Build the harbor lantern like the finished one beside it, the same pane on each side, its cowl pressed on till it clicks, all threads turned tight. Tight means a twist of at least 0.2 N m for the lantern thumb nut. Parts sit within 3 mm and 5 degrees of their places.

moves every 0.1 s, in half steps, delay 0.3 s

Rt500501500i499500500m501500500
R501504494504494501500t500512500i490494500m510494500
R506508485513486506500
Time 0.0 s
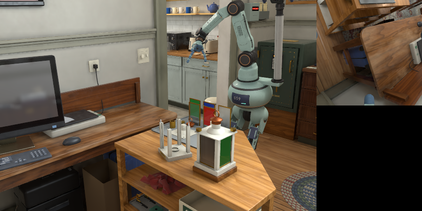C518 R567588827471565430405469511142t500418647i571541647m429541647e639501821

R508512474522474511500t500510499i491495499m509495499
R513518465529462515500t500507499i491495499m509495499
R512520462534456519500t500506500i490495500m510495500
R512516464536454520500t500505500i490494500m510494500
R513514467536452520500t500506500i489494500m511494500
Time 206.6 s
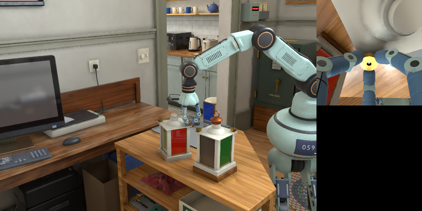C518 R530628586500600500560500580019t500483646i515508646m484509645e610533590

R500498500500516500500t500495500i504502500m496502500
R500500500500460498500
R500500500500416500500t500497500i503502500m498501500
R500500500500398500500
R500500500500396500500t500499500m499501500
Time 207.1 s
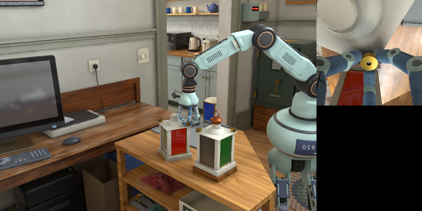C518 R530628586500600500595500531027t500478646i518510646m481511646e610533590

R500500500500398500500m499501501
R500500500500396500500i501501501
R500500500500396500500m499500501
R500500500500396498500
R500500500500396498500
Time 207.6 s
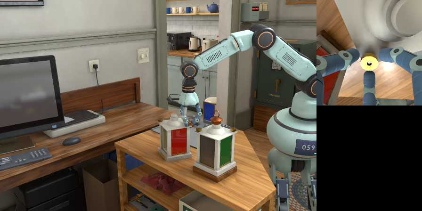C518 R530628586500600500532500595032t500476646i521512646m479512646e610533590

R500500500500396500500
R500500500500394500500
R500500500500396500500
R500500500500396500500
R500500500500396500500
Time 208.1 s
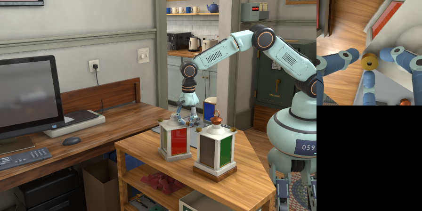C518 R530628586500600500447500585034t500476646i522513647m478512647e610533590

R500500500500396500500
R500500500500398500500
R500500500500394500500
R500500500502394500500
R500500500502396500500
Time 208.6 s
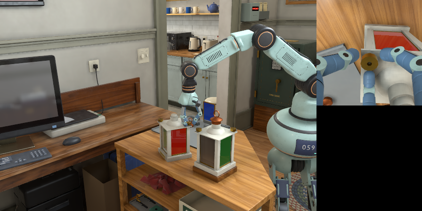C518 R530628586500600500400500495034t500476646i522513647m478512647e610533590

R500500500500396498500
R500500500500396498500
R500500500500396500500
R500500500500396500500
R500500500500396500500
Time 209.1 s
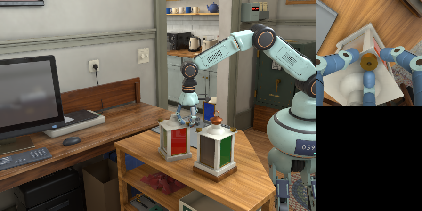C518 R530628586500600500448500414034t500476646i522513647m478512647e610533590

R500500500500396500500
R500500500500396500500
R500500500500396500500
R500500500500396500500t500505500i495497500m505497500
R500500500500394500500
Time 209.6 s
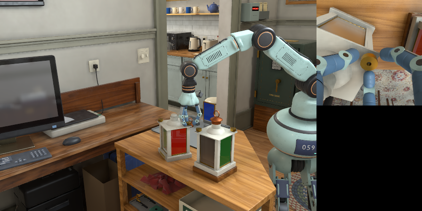C518 R530628586500600500542500409034t500476646i522513647m478512647e610533590

R500500500500402500500i495497500m505497500
R500500500500438500500t500501500i497498499m502499499
Rt500505498i493496497m506497497
Rt500508497i490494495m510494495
Rt500506498i492495496m507496497
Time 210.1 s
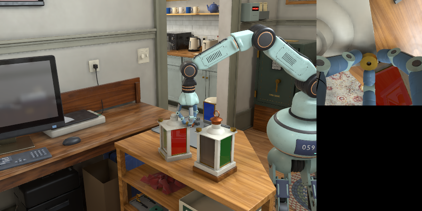C518 R530628586500600500596500472024t500480646i517510647m483510647e610533590

hold
hold
R500500500500542500500
R500500500500586500500
R500500500500604500500
R500500500500604500500t500506497i491496496m507494496
